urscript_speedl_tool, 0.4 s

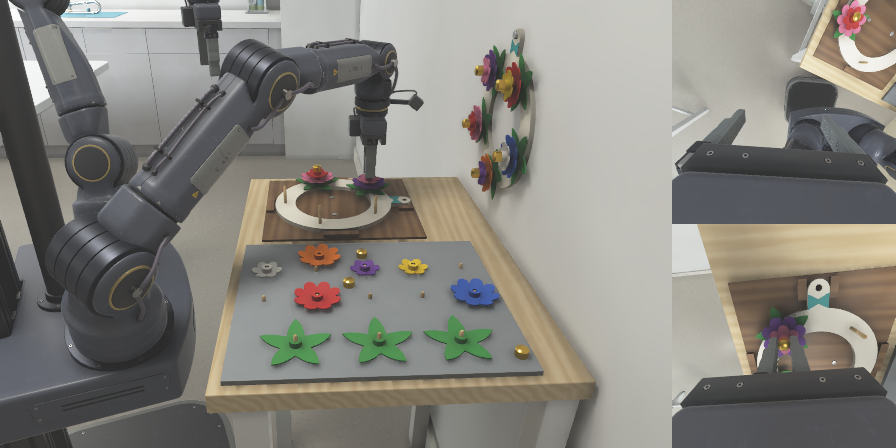R 75 413 1032, 0 100 0, 6 0 -100, 17. L -263 222 1137, 0 100 0, 37 0 -93, 110. Base. Camera 473, 1 47 89, 100 -1 0

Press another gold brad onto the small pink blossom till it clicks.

speedl(in_tool([0.000, 0.000, 0.002, 0.00, 0.00, 0.00]), a=5) # right
rq_move(181) # right
speedl(in_tool([0.000, 0.000, 0.000, 0.00, 0.00, 0.00]), a=5) # left
rq_move(0) # left
set_base([0.000, 0.000, 0.000])
